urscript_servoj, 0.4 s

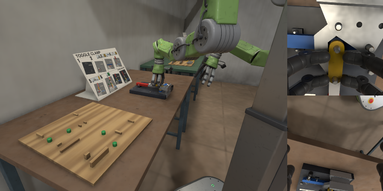R joints -5 -49 65 93 156 122 -8, 371 -98 111, 15 31 -94, -91 42 0, 126, tips 18 -74 147, 18 74 147, -18 74 147, -18 -74 147. L joints -8 -11 70 34 37 -114 0, 516 134 53, 0 0 -100, -69 72 0, 15, tips 19 16 130, 18 -14 130, -18 -15 130, -18 15 131. Torso joints 796. Base. Camera -330 617 391, 84 -38 -39, -40 -91 1
servoj([-0.0855, -0.8633, 1.1406, 1.6294, 2.7175, 2.1235, -0.1404]) # right
rq_move(0) # right
set_thumb([0.018, -0.074, 0.147]) # right
set_index([0.018, 0.074, 0.147]) # right
set_middle([-0.018, 0.074, 0.147]) # right
set_ring([-0.018, -0.074, 0.147]) # right
servoj([-0.1459, -0.1877, 1.2271, 0.5899, 0.6512, -1.9877, -0.0086]) # left
rq_move(225) # left
set_thumb([0.019, 0.016, 0.130]) # left
set_index([0.018, -0.014, 0.130]) # left
set_middle([-0.018, -0.015, 0.130]) # left
set_ring([-0.018, 0.015, 0.131]) # left
set_torso([0.796])
set_base([0.000, 0.000, 0.0000])

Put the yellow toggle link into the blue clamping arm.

servoj([-0.1465, -0.1891, 1.2265, 0.5911, 0.6491, -1.9861, -0.0084]) # left
rq_move(209) # left
set_thumb([0.019, 0.021, 0.130]) # left
set_index([0.018, -0.019, 0.130]) # left
set_middle([-0.018, -0.020, 0.130]) # left
set_ring([-0.018, 0.020, 0.131]) # left
set_base([0.000, 0.000, 0.0001])
